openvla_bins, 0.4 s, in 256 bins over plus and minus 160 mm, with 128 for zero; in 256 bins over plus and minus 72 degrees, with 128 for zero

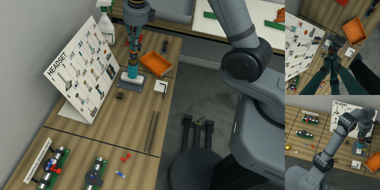R -38 -210 847, -8 59 80, 57 -63 52, 8. Base. Camera 792, 8 -58 -81

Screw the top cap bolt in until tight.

128 128 128 128 129 128 46 128 128 128
